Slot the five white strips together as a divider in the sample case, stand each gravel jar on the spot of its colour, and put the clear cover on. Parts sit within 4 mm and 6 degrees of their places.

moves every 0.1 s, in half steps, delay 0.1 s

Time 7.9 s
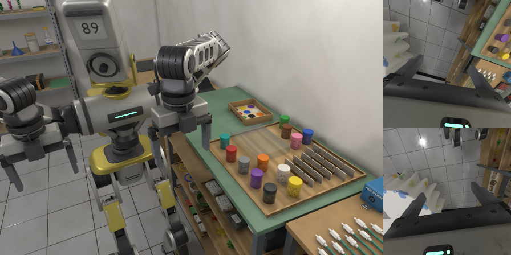C531 R410606371500600500588500548110e342553397 L490595374500600500588500548110e511553442

hold
hold
hold
L522528515500486500460
L546558530502470501460
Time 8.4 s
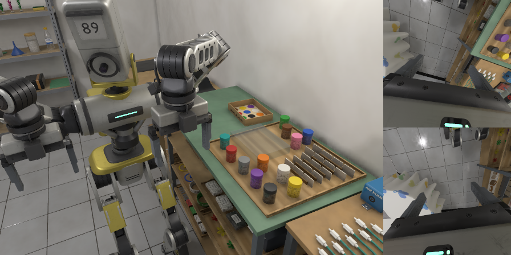C531 R410606371500600500588500548110e342553397 L490594374500600500588500548110e511553442

L565578541501458503460
L573584547501450503460e564510552
L579584554503446503460e560512556
L584576556503444503484e569530556
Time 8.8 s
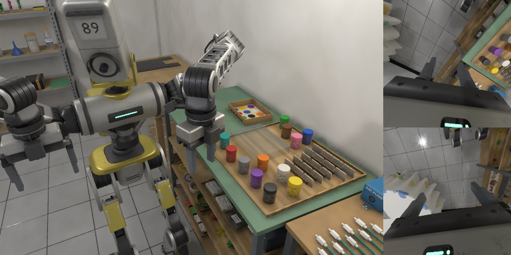C531 R410606371500600500588500548110e342553397 L503610382499600501570500572037e524554451

L588568558503440503500e579550558
L590562559503438503500e577560562
L592554558501438503500e567562569
L592548558501438503500e555560572
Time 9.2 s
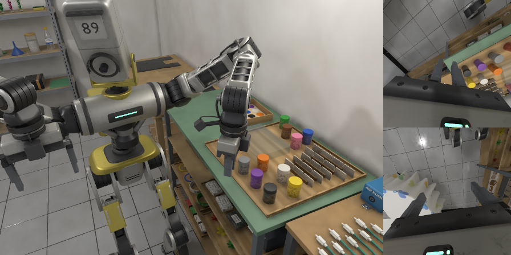C531 R410606371500600500588500548110e342553397 L522626395495600501532500595021e540564465

L591540560501438503500e546562572
L591534560501438503500e536556574
L592530558501438503500e526552572
L590528557501440503500e519550564
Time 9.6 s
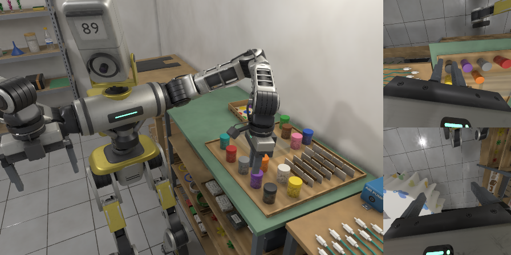C531 R410606371500600500588500548110e342553397 L542635408493600498485500599021e550577481

L590526557499440502500e512544565
L592526558499438502500
L593524556497438503500
L593522556497438503500
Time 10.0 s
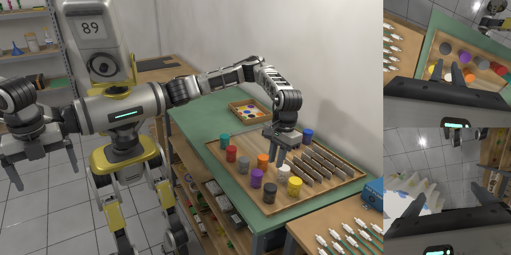C531 R410606371500600500588500548110e342553397 L562641421492600494442500581021e553587496

L592520558497438501500
L592520558497440501500
L595518557497440501500
L595518557497438501500
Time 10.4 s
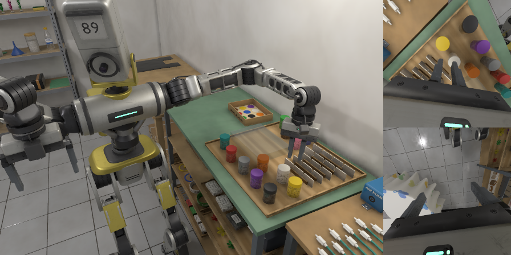C531 R410606371500600500588500548110e342553397 L580645433494599489414500551021e553594505

L593518556498438499500
L594520559498438499500
L595518557496440498500
L591520555496442498500
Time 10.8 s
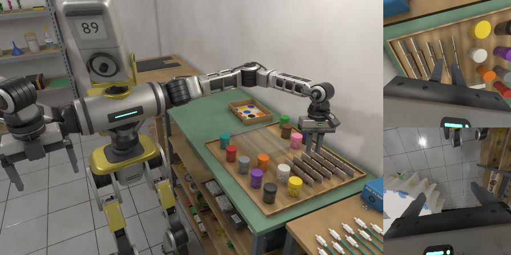C531 R410606371500600500588500548110e342553397 L603650447500599485400500500021e553597507

L578534547498450499500
L558546536498462499500
L532544517499480497500
L509532504
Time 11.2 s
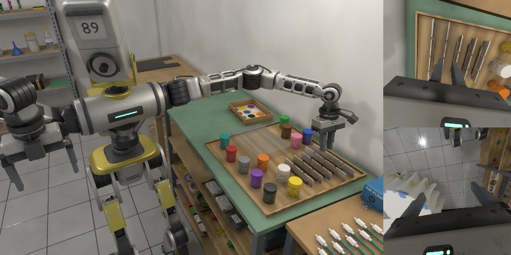C531 R410606371500600500588500548110e342553397 L620657458506599484407499463021e554598502

L501516498
L501506498500500500500
hold
hold
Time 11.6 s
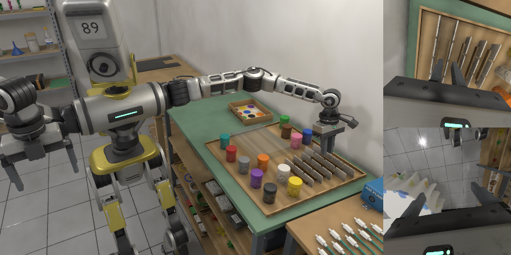C531 R410606371500600500588500548110e342553397 L621661459507598484408500460021e554599502

hold
L496522498
L493544497
L494548499
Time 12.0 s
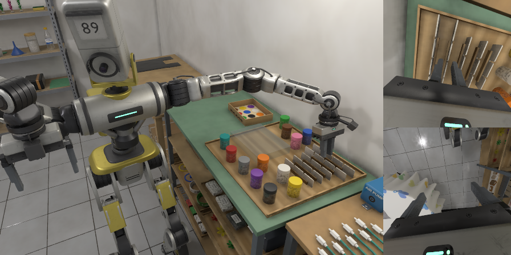C531 R410606371500600500588500548110e342553397 L621665458507599484408500460021e554599501

L498538499
L500520500
L500506500
hold
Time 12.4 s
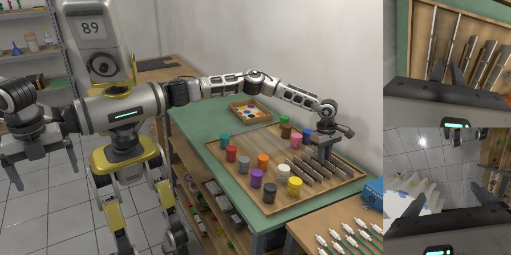C531 R410606371500600500588500548110e342553397 L620671458507599484408500460021e554601501

L500500500500500500479
hold
hold
hold
hold
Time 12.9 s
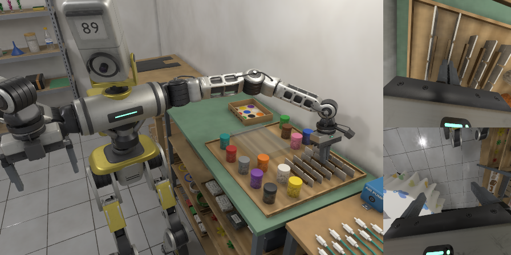C531 R410606371500600500588500548110e342553397 L620671458507598484408500460002e554602501

hold
L500466500
L499430502
L494402513
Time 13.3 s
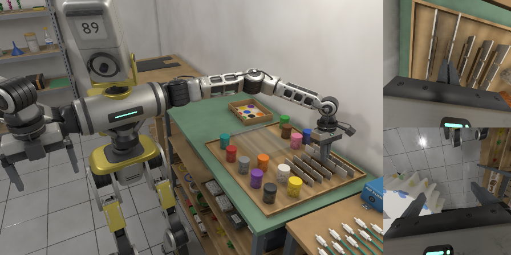C531 R410606371500600500588500548110e342553397 L620666458507598484408500460002e554601501

L488396530
L474428570
L460470607
L452494623499498502500
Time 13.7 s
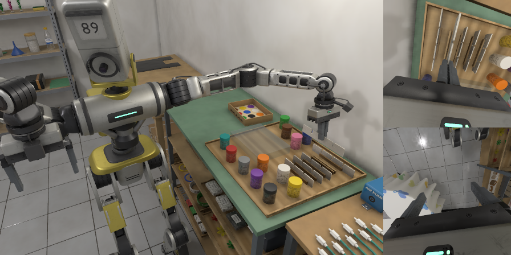C531 R410606371500600500588500548110e342553397 L617649466507598484408501460002e551600512

L451502625e449572587
L451504625502498501500e444570573
L451504625e443560562
L453504626502498501500e438534562
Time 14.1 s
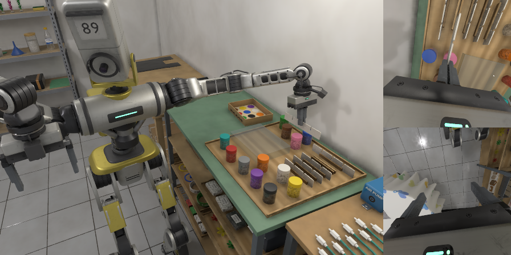C531 R410606371500600500588500548110e343553397 L605648496508598484409500459002e540614532

L453504626e433498568
L451502625e429478568
L451498625502498501500e428468561
L454498624e433468550
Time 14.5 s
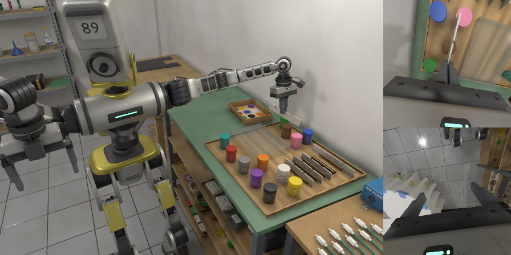C531 R410606371500600500588500548110e342553397 L594649523508598484409500458002e525617546

L454500624500498500500e434468542
L454500624e441480532
L454500624500498500500e452492522
L453502621e464494516
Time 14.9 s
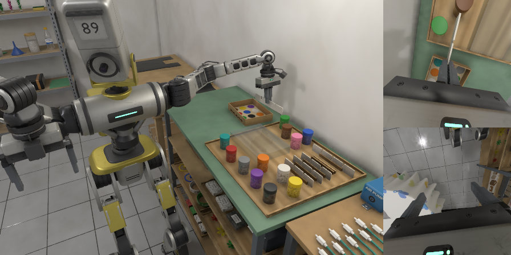C531 R410606371500600500588500548110e342553397 L585648547508598484410500456002e511611555

L454508618502498501500e468494512
L465530590
L478550558
L491552529
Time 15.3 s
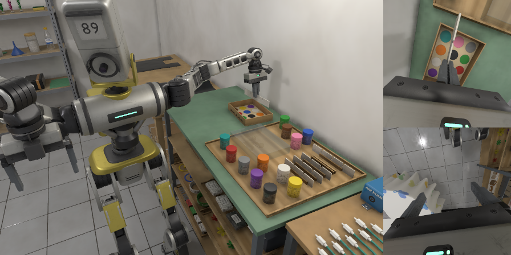C531 R410606371500600500588500548110e342553397 L575653572508598484411500455002e504610558

L498538510
L500518500
hold
L501500498
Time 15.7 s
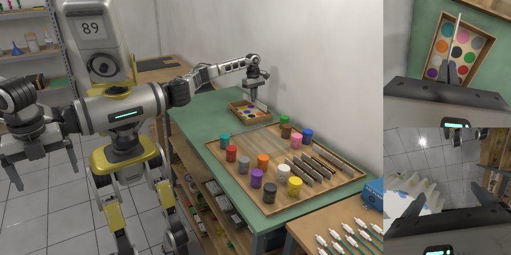C531 R410606371500600500588500548110e342553397 L574659575508599485411500455002e503613558

hold
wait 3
L501516498
L501532498500502500500
L500538500500510500500
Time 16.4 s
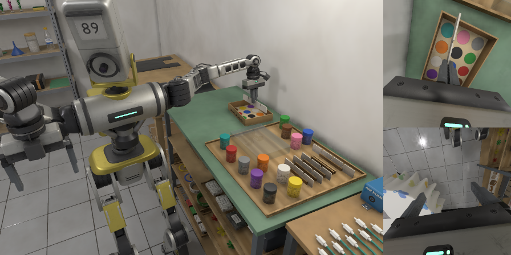C531 R410606371500600500588500548110e342553397 L575662574508599485410500456002e503614558

L500534500500516500500
L500530500500518500500
L500526500500518500500
L500522500
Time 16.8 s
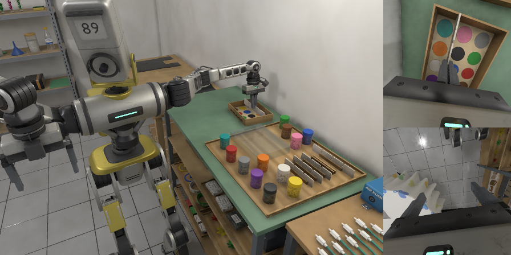C531 R410606371500600500588500548110e342553397 L575669574506599484406500466002e504616557

L500518500500504500500
L500510500
hold
hold
L500502500500500500516
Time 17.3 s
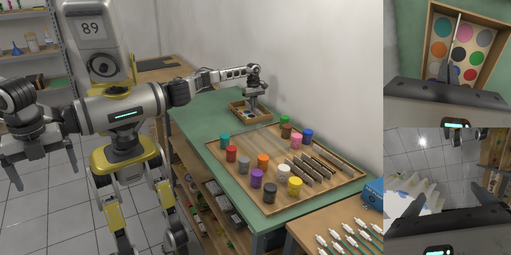C531 R410606371500600500588500548110e343553397 L575672574505599484405500470002e505618557

hold
hold
hold
L500484500e500500500
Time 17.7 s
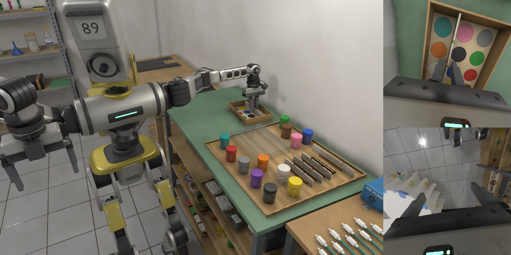C531 R410606371500600500588500548110e342553397 L575672574505599484405500470018e505618557

L500458500e501488503
L503432493500500500503e505474504
L509412480498500499500
L522422453496498498500
